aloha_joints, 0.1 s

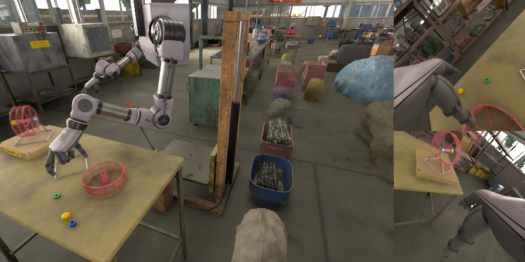R joints -36 65 122 23 -41 46, 378 -440 146, 0 0 -100, 100 0 0, 96, tips 15 -12 123, 26 105 124, 5 106 125, -16 106 122, -40 102 103. L joints 7 2 110 -14 -84 23, 495 323 164, -1 0 -100, -90 -43 1, 96, tips 15 12 123, 26 -106 124, 5 -106 125, -11 -40 66, -27 -38 59. Torso joints 595. Base. Camera 343 1063 625, -39 -78 -49, -89 45 -1
[0.129, 0.029, 1.918, -0.241, -1.465, 0.403, 1.00, 0.015, 0.012, 0.123, 0.026, -0.106, 0.124, 0.005, -0.106, 0.125, -0.011, -0.040, 0.066, -0.027, -0.038, 0.059, -0.637, 1.140, 2.122, 0.405, -0.716, 0.811, 1.00, 0.015, -0.012, 0.123, 0.026, 0.105, 0.124, 0.005, 0.106, 0.125, -0.016, 0.106, 0.122, -0.040, 0.102, 0.103, 0.595, 0.000, 0.000, 0.000]

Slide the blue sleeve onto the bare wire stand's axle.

[0.129, 0.029, 1.918, -0.241, -1.465, 0.403, 1.00, 0.015, 0.012, 0.123, 0.026, -0.106, 0.124, 0.005, -0.106, 0.125, -0.012, -0.040, 0.065, -0.027, -0.038, 0.059, -0.637, 1.140, 2.122, 0.405, -0.716, 0.811, 0.98, 0.015, -0.012, 0.123, 0.026, 0.105, 0.124, 0.005, 0.082, 0.122, -0.015, 0.090, 0.123, -0.039, 0.097, 0.105, 0.595, 0.000, 0.000, 0.000]
